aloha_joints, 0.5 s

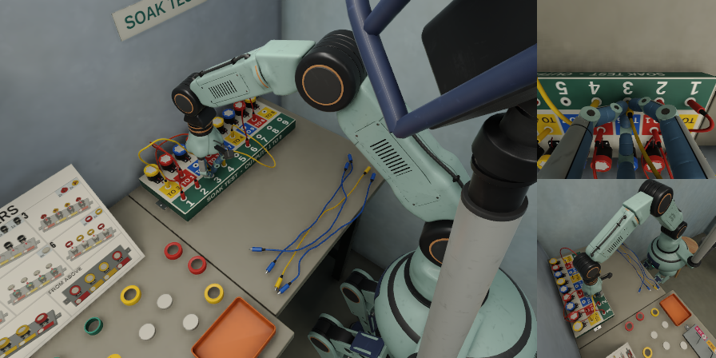R joints -10 32 78 -3 58 -49, 554 99 63, 1 -1 -100, 50 87 0, 3, tips 0 -6 146, 11 6 146, -10 4 146. Torso joints 169. Base. Camera -1 489 781, 43 -49 -76, -77 -64 -3
[-0.178, 0.563, 1.366, -0.049, 1.015, -0.847, 0.02, 0.000, -0.006, 0.146, 0.011, 0.006, 0.146, -0.010, 0.004, 0.146, 0.169, 0.000, 0.000, 0.000]

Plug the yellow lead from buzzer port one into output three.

[-0.177, 0.576, 1.367, -0.049, 1.002, -0.846, 0.12, 0.000, 0.012, 0.134, -0.016, -0.008, 0.126, 0.017, -0.009, 0.126, 0.169, 0.000, 0.000, 0.000]
